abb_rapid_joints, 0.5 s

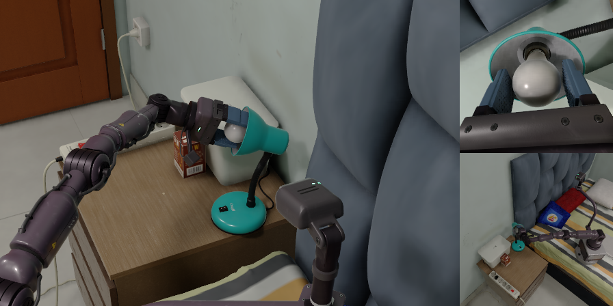R joints -2 78 -7 29 -70 63 -158, 658 -157 228, 35 -88 -32, 7 37 -93, 65. Camera -603 -583 1260, 73 26 -64, 34 -94 2
MoveAbsJ [-2.1,78.1,-7.0,29.4,-69.9,62.9,-158.2], vmax, fine, tool0;
g_MoveTo 64.8;

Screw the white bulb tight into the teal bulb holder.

MoveAbsJ [-1.9,78.1,-6.7,29.1,-69.5,63.1,-159.1], vmax, fine, tool0;
g_MoveTo 51.8;
